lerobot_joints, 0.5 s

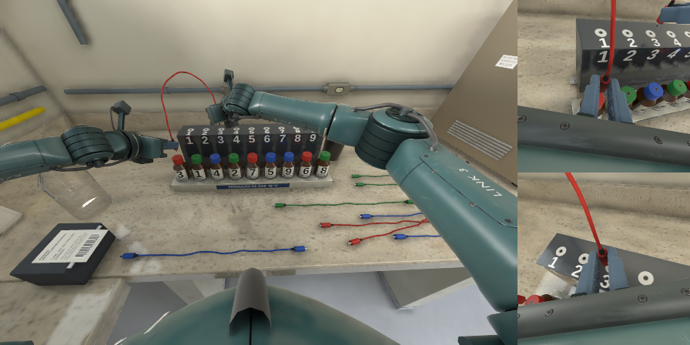R joints 92 4 -90 64 -128 43 47, 680 113 216, 75 44 -50, 51 -86 1, 12. L joints 104 68 -110 114 -133 31 53, 574 250 177, 81 -30 -50, -34 -94 1, 12. Torso joints 436. Base. Camera 113 -3 462, 75 -2 -66, -3 -100 0
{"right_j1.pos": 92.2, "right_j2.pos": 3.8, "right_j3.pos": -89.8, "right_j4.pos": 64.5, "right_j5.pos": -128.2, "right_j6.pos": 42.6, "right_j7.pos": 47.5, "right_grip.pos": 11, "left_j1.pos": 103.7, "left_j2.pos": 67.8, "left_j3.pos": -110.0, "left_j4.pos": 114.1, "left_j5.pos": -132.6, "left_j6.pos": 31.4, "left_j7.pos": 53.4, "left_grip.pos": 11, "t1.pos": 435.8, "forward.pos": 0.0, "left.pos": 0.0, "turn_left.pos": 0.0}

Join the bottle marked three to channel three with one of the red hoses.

{"right_j1.pos": 91.6, "right_j2.pos": 3.8, "right_j3.pos": -89.9, "right_j4.pos": 63.9, "right_j5.pos": -128.4, "right_j6.pos": 41.8, "right_j7.pos": 47.3, "right_grip.pos": 0, "left_j1.pos": 102.5, "left_j2.pos": 68.5, "left_j3.pos": -109.8, "left_j4.pos": 114.4, "left_j5.pos": -134.7, "left_j6.pos": 30.7, "left_j7.pos": 54.4, "left_grip.pos": 0, "t1.pos": 435.8, "forward.pos": -0.2, "left.pos": 0.0, "turn_left.pos": 0.0}
